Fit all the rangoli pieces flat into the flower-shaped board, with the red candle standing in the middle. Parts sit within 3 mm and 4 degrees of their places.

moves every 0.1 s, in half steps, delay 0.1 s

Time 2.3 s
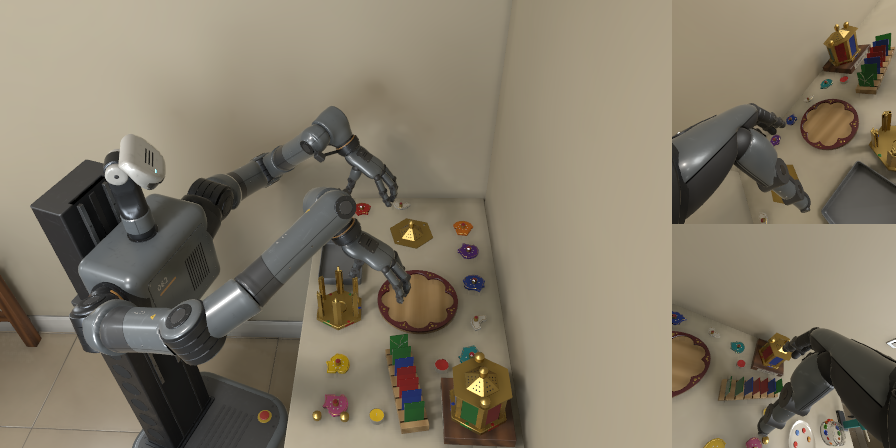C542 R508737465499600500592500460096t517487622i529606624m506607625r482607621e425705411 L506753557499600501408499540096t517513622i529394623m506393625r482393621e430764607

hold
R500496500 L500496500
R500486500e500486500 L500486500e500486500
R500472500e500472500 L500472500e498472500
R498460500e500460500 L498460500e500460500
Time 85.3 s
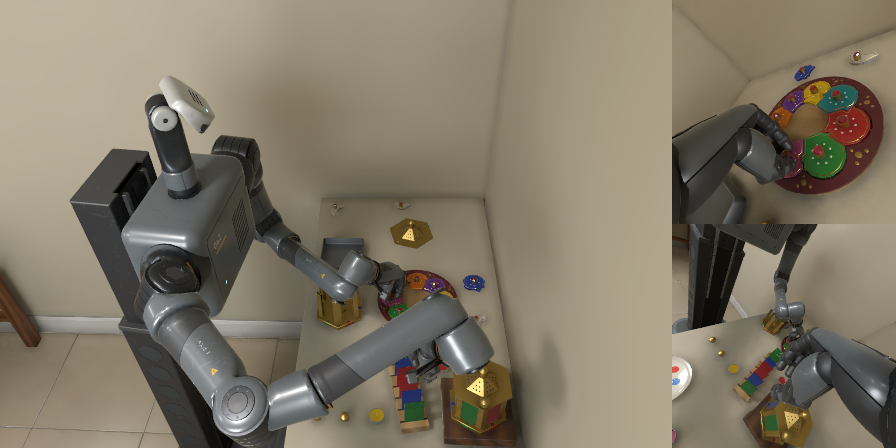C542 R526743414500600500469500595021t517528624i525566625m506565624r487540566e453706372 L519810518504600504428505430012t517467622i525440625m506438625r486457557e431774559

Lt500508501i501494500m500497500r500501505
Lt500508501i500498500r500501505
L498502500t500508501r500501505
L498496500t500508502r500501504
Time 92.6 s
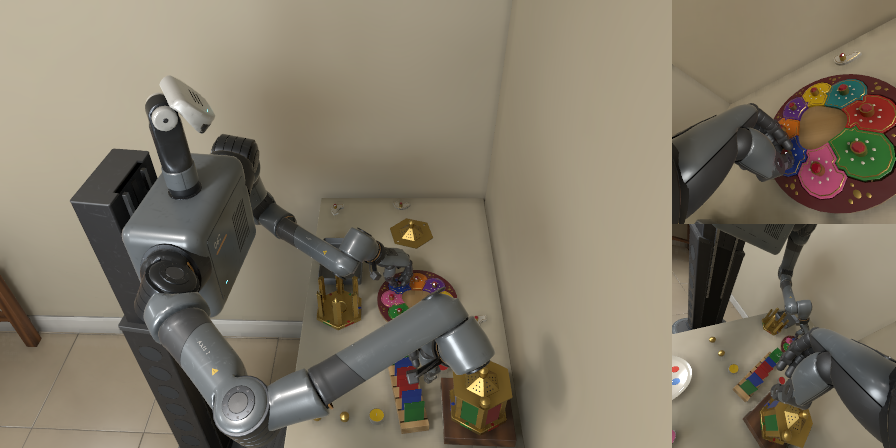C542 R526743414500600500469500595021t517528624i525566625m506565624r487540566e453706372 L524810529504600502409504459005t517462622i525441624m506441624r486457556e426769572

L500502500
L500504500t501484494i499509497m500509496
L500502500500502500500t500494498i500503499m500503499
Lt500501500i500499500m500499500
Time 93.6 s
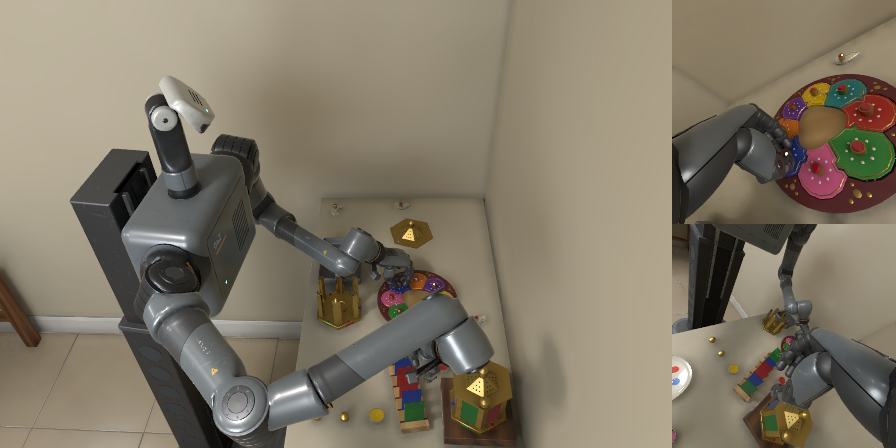C542 R526743414500600500469500595021t517528624i525566625m506565624r487540566e453706372 L524810530504600502409504459013t518466622i525436624m506436625r486457556e426769572

Lt500504501
Lt500505501
L500496500
L498486500
L500468500r500501502
L500454500i500499500m500499500r500501505e511496506
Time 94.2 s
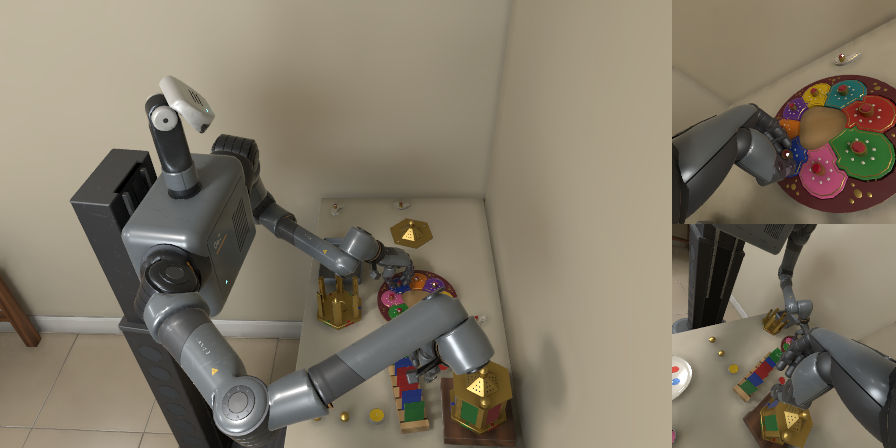C542 R526743414500600500469500595021t517528624i525566625m506565624r487540566e453706372 L524807530504600501409504459018t517470623i525436624m506436625r486457557e426769572

L502446500t499501501r500503506
L500450500i500498500r500502506
L500470500r500501505
Lt500501500r500500504
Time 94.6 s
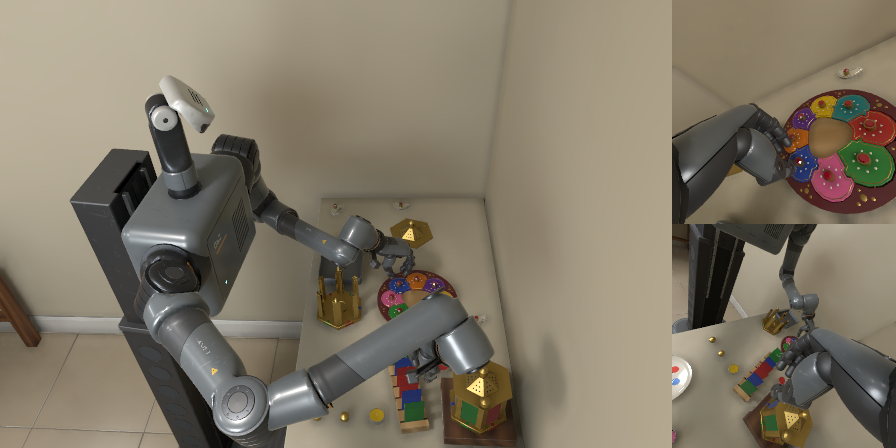C542 R526743414500600500469500595021t517528624i525566625m506565624r487540566e453706372 L524798530504600501409504459020t517471624i525435624m506435625r487460563e428768573

hold
L500500500
hold
Lt500504501i501494502m500503498
Lt500516502i502481503m500515486
Lt500529501i503469501m500520469
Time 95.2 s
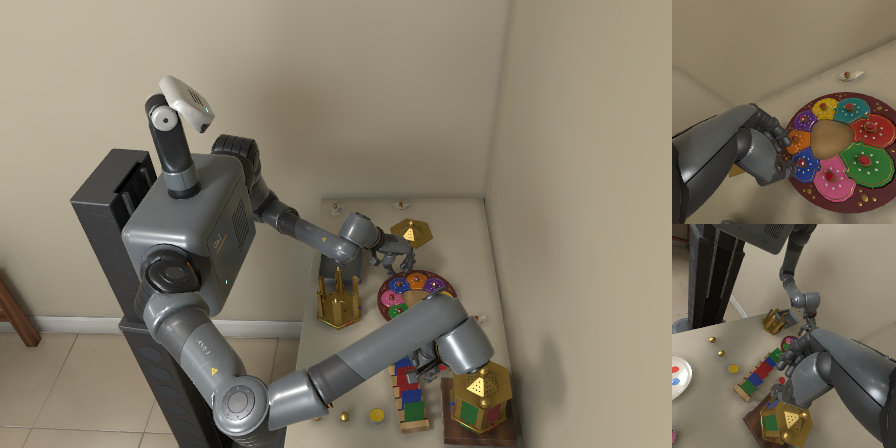C542 R526743414500600500469500595021t517528624i525566625m506565624r487540566e453706372 L524797530504600502409504459028t517477625i526426627m506441620r487460567e428768573

Lt500533498i503470497m500516458
Lt500525496i502480496m500506471
hold
Lm500500495
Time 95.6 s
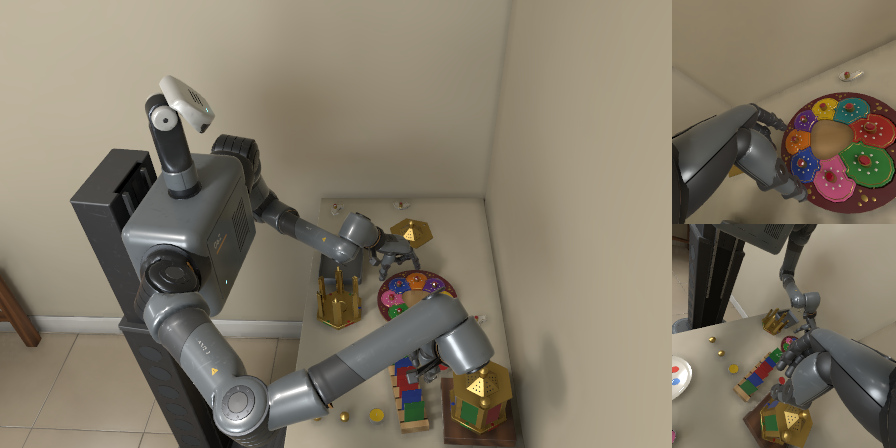C542 R526743414500600500469500595021t517528624i525566625m506565624r487540566e453706372 L524797530504600502409504459067t517509623i529396624m506457580r487460567e428768573

Lm500500495
hold
L501500508500496500500t500490502i499504501
L503498533500486500500t500484501i499509501
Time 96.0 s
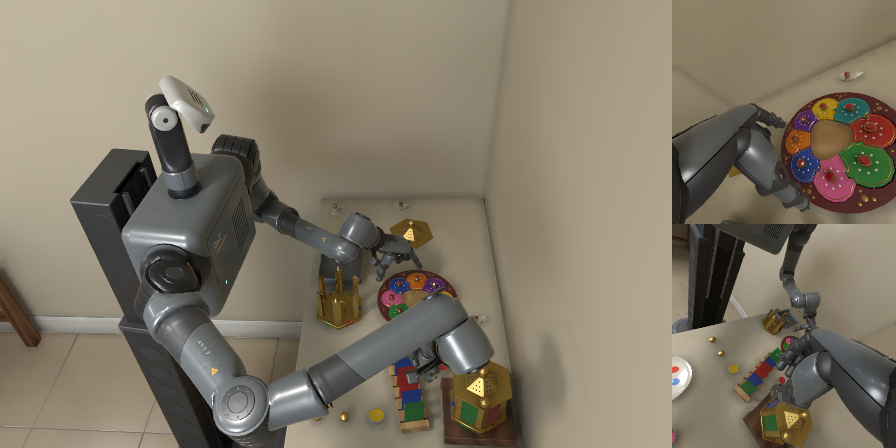C542 R526743414500600500469500595021t517528624i525566625m506565624r487540566e453706372 L524797530504600502409504459070t516512622i529395624m506457575r487460567e428768573

L505498561500474500500t501483496i499512501
L501500587500462502500t501487490i499513497
L495500607500454502500t500487485i499512492e485498504
L490498614500448500500t500489489i499512486e485498504
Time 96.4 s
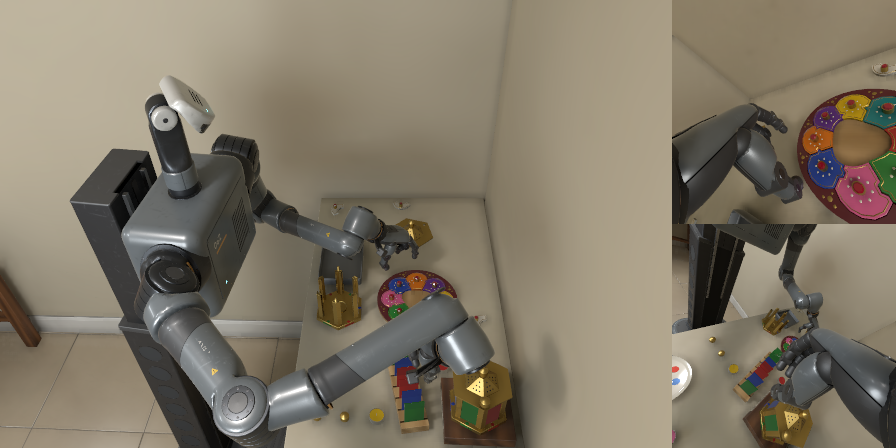C542 R526743414500600500469500595021t517528624i525566625m506565624r487540566e453706372 L525797545502600502420503440041t518491616i527411623m506457575r487460567e425768573

L484498617500446500500t500489494i499511487e486500500
L475498618500444502500t500490498i499510492e485502496
L468498616500442500500t500495500i499510498e487502494
L458498613502442500500t500498500i500505500e485502492
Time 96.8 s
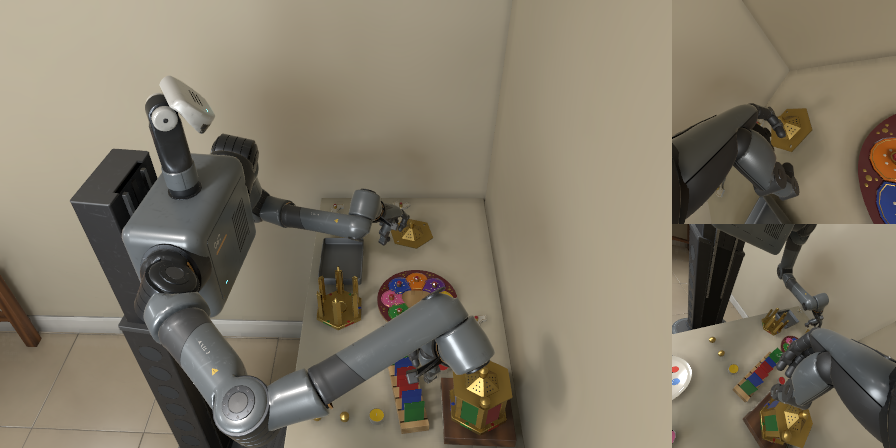C542 R526743414500600500469500595021t517528624i525566625m506565624r487540566e453706372 L521797570501600501451501413020t517477608i526426609m506457575r487460567e422768572

L449498607502442502500i500505500e485502492
L439498602500442500500i500503500e483502491
L432500599500442500500t500499500e481502491
L427500594500442500500t500501500e481502489
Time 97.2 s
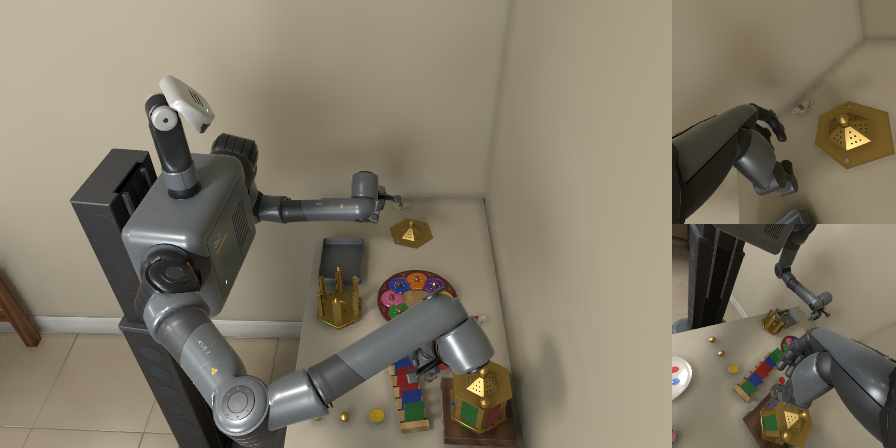C542 R526743414500600500469500595021t517528624i525566625m506565624r487540566e453706372 L509797593501600501492501400016t517476608i526433609m506457575r487460567e418769570

L420500587500444500500t500496498i499506498m500500499r500500499e481502489
L412506581500444502500t500498500i500501500m500499500r500499500e478502488
L412516573502448502500t500499500i500499500m500500501e478502488
L415532562502454500500t500500501m500500501r500500501e474502484
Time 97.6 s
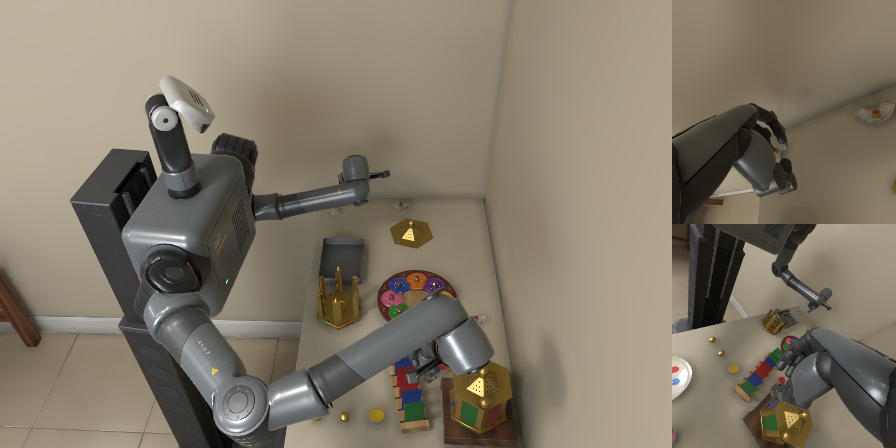C542 R526743414500600500469500595021t517528624i525566625m506565624r487540566e453706372 L492798611500600500533500406012t517474607i526435608m506456574r487460566e413769568

L427544549500462500500e476502482
L455550529500476500500e486502486
L478546511t500499500
L494526501502498502500t500495499i499504499m500500499r500500499
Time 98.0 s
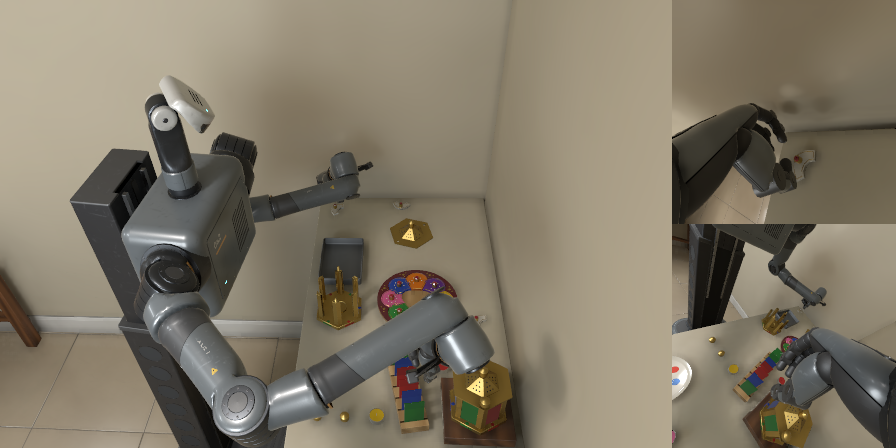C542 R526743414500600500469500595021t517528624i525566625m506565624r487540566e453706372 L479808620500600500555499416013t517474608i526433609m506456575r487460567e409770565

L500508500t500499499i500501500m500499500r500500499
L502500500500500500500t501495498i500504498m500500499r500500499
Lt500502500i500500501m500500501r500500501
Lt500498499i500504499m500500499r500500499
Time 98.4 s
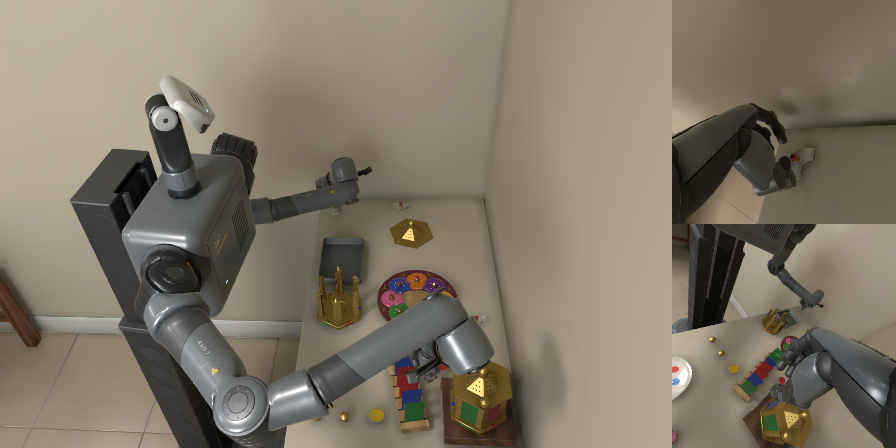C542 R526743414500600500469500595021t517528624i525566625m506565624r487540566e453706372 L479809620500600500555500416008t518471607i525437608m506456575r487460567e409770565

Lt499502501i500499501m500500501r500500501
L500504500
L502518500r500500501
L502530500
L502532498
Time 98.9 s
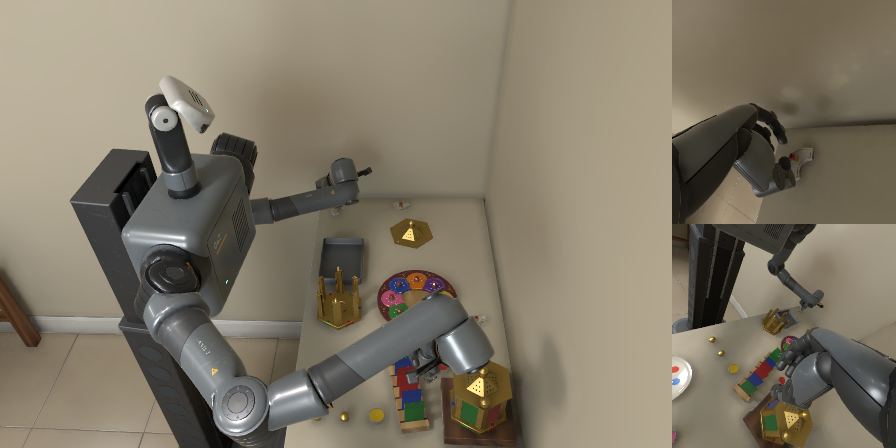C542 R526743414500600500469500595021t517528624i525566625m506565624r487540566e453706372 L479812620500600500555500416009t517472607i526436609m506456575r487460567e410770564

L500526500
L500516500t501496499i500503499m500500498r500500499
L500510500t501500500i500500501m500500499
Lt501496499i500504499m500500499r500500499
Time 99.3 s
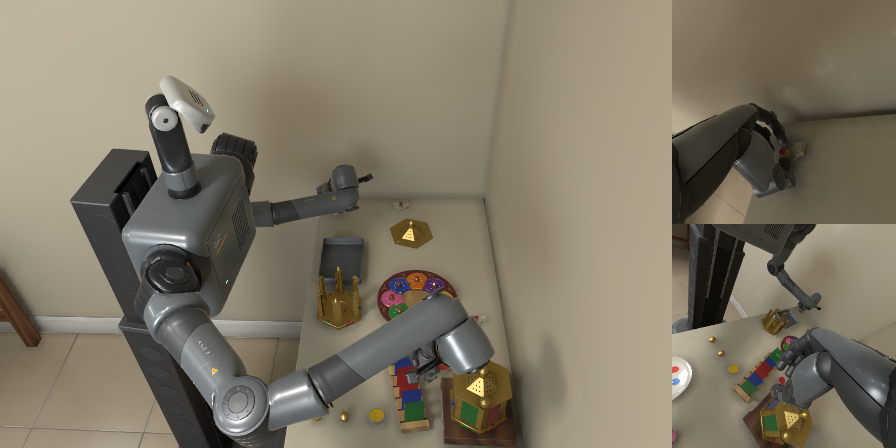C542 R526743414500600500469500595021t517528624i525566625m506565624r487540566e453706372 L479817620500600500555500416007t518470607i525437608m506456574r487460566e410770563

Lt501493498i500507497m500500497r500500497
Lt501490497i499509496
Lt501490496i500508496m500500497r500500497
L498500500t501492497m500500497r500500497
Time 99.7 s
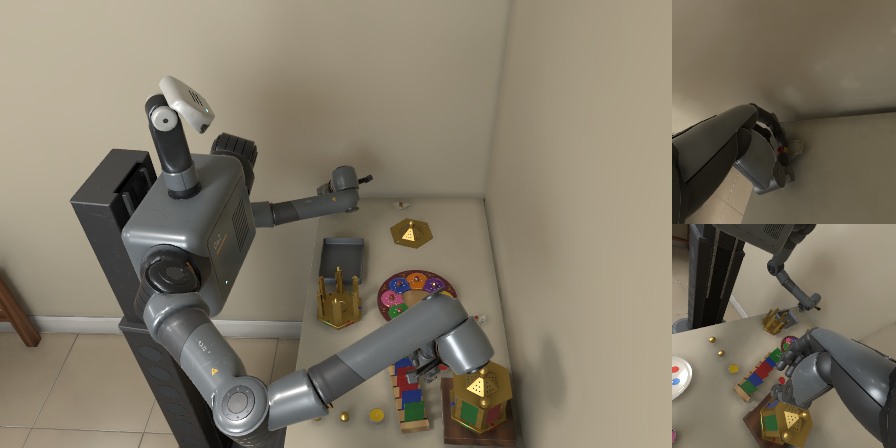C542 R526743414500600500469500595021t517528624i525566625m506565624r487540566e453706372 L480817620500600500555500416000t518465606i525442607m506456572r487460564e410770563

Lt501491497i499509496m500500497r500500497
Lm500500497r500500497
Lt501491496i499510495m500500497r500500497
Lt501490496m500500497
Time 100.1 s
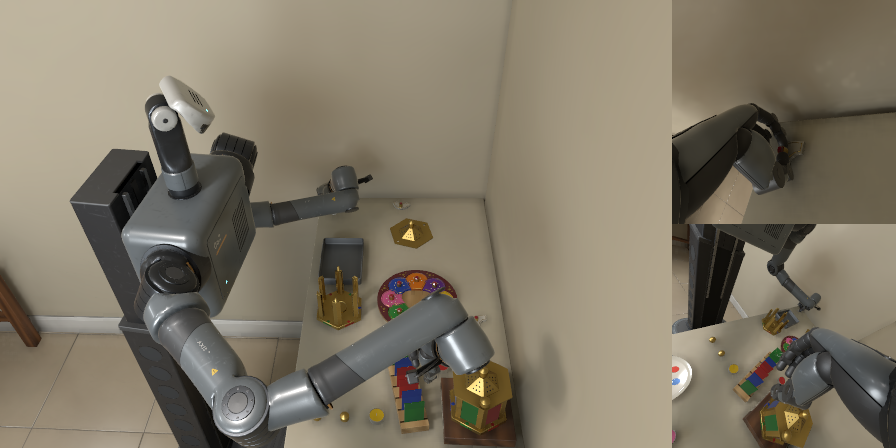C542 R526743414500600500469500595021t517528624i525566625m506565624r487540566e453706372 L479817620500600500555500416000t517465606i525442608m506456567r487460559e410770563

L500494500
L502468498t502490496i499511495m500500497r500499499
L510438489500506500500e496494512
L526422464500522500500e492492513
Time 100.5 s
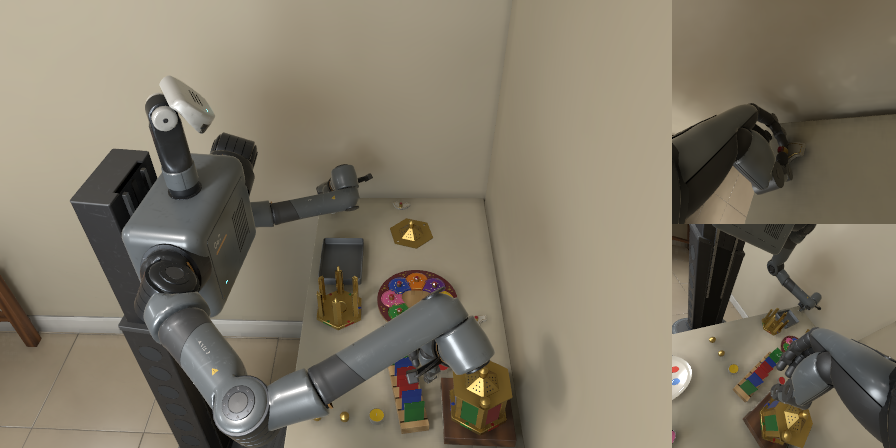C542 R526743414500600500469500595021t517528624i525566625m506565624r487540566e453706372 L480810619500600500553500415000t517464607i525442609m506456564r487459558e410770564

L540424435500538500500t502489495i499511493m500499499r500499499e492494511
L556442414500550500500e493496509
L564464401500558502500e496494510
L567482395500562502500e500494510
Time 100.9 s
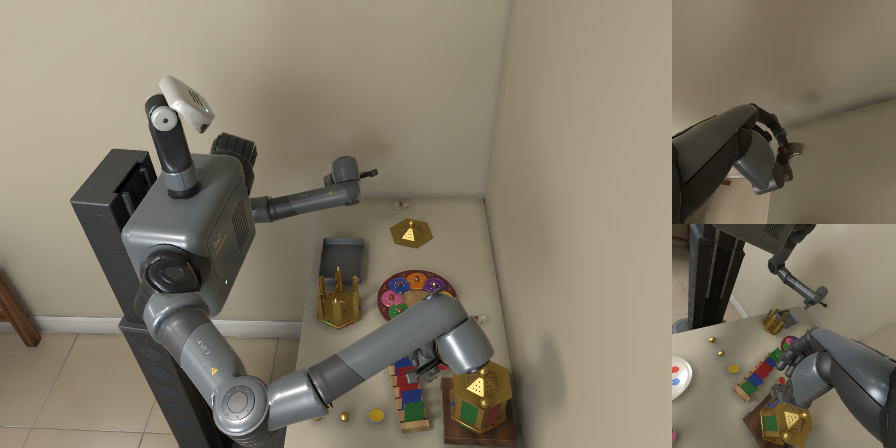C542 R526743414500600500469500595021t517528624i525566625m506565624r487540566e453706372 L489798605500600500526500404000t516464607i525442609m506455563r487458557e408769566

L569492395500564500500e508496513
L571498394498566500500e516498517
L572500392498564500500e524498518
L572500390498564500500e532500517
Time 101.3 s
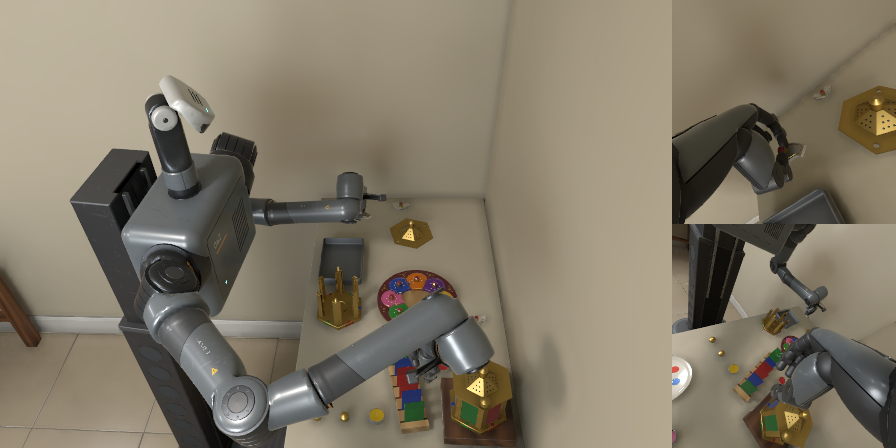C542 R526743414500600500469500595021t517528624i525566625m506565624r487540566e453706372 L505796579499600501473501404000t516464607i525442609m506455563r487458557e412768570

L572502392498566498500e540500516
L571502394498566498500e546500515
L570502391498564500500e555500513
L570500391498564500500t504489495r500499499
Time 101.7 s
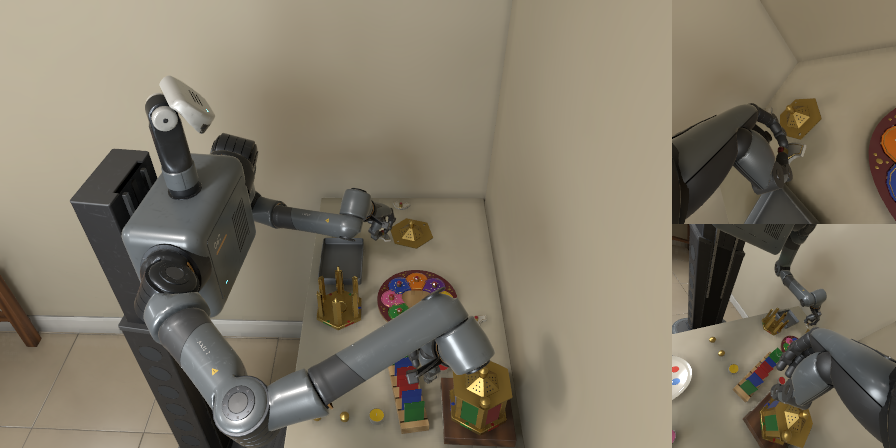C542 R526743414500600500469500595021t517528624i525566625m506565624r487540566e453706372 L518796559500600502436501423000t516464607i525442609m506455563r487458557e422768573

L572502392498564500500
L571506394498564500500
L569514395498564498500
L566530403496560497500
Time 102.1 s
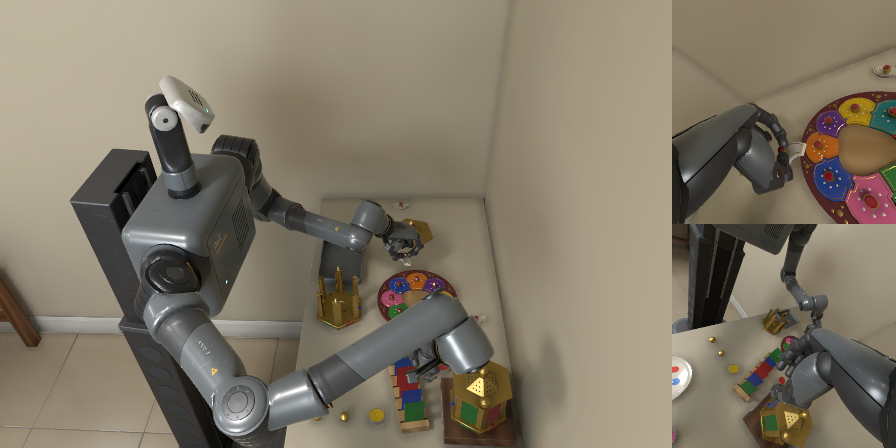C542 R526743414500600500469500595021t517528624i525566625m506565624r487540566e453706372 L533797535500600502408501461000t517464607i525442609m506455563r486457556e437768573

L555546420496548499500
L534556451498530500500e529496494
L515554480e509498497
L505532497498504498500
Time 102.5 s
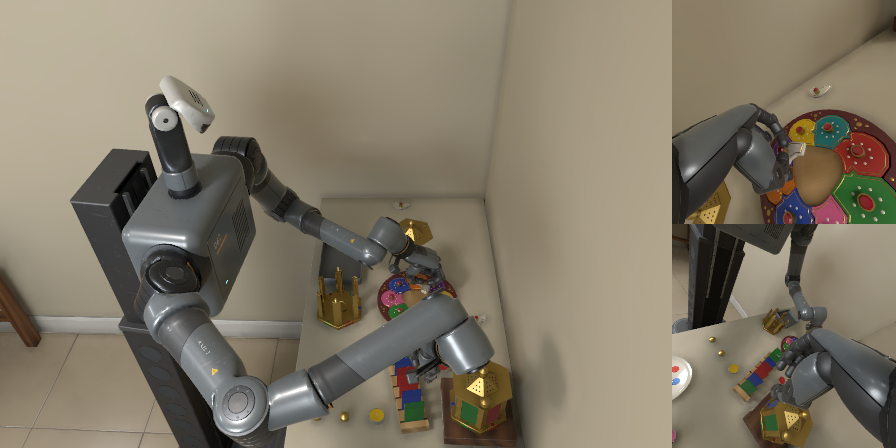C542 R527743413500600500469500595021t517528624i525566625m506565624r487540566e453706372 L542808521500600501400501491000t517464607i525442609m506455563r486457556e444767571

L500510500
hold
hold
L500504502497492493500
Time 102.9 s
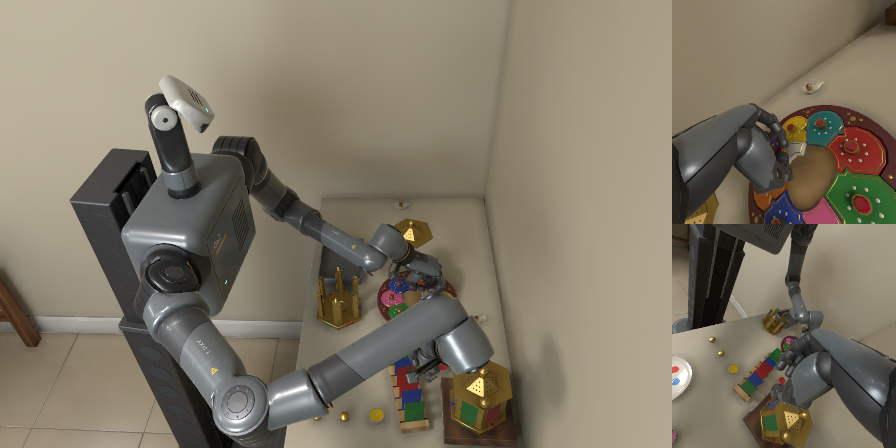C542 R526743414500600500469500595021t517528624i525566625m506565624r487540566e453706372 L542810520501600501400501492000t517464607i525442609m506455563r486457556e443767571

L498508502496488487500
L496512501498492490500
L498512502
L500512500
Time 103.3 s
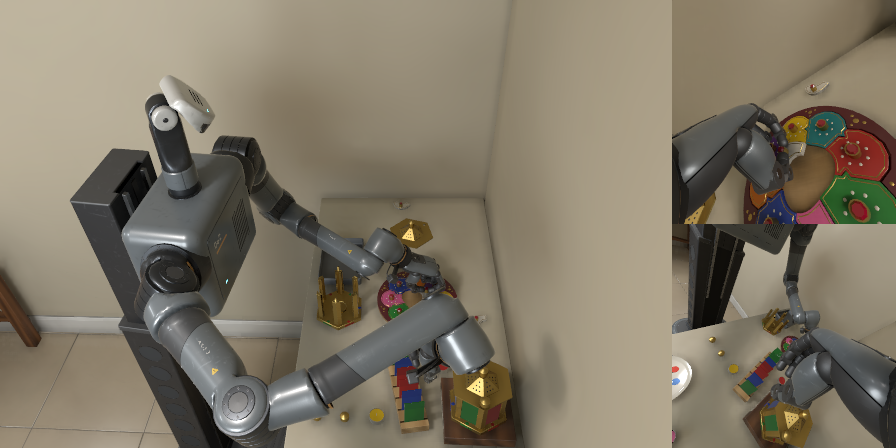C542 R526743414500600500469500595021t517528624i525566625m506565624r487540566e453706372 L542812521508600499401508486000t517464607i525442609m506455563r486457556e440768570

L502510500t503490495i499512492
L500506500
L500504500
L502504500
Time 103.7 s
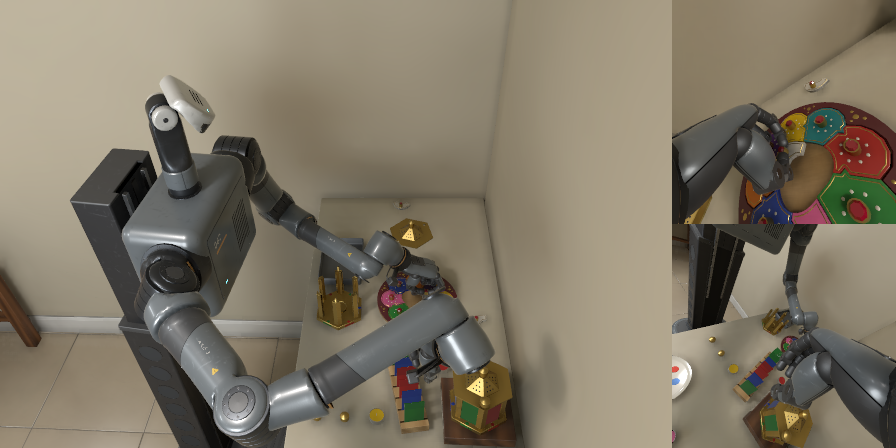C542 R526743414500600500469500595021t517528624i525566625m506565624r487540566e453706372 L542813521508600499401507486000t517464607i525442609m506455563r486457556e440769570

L506502503
hold
hold
hold
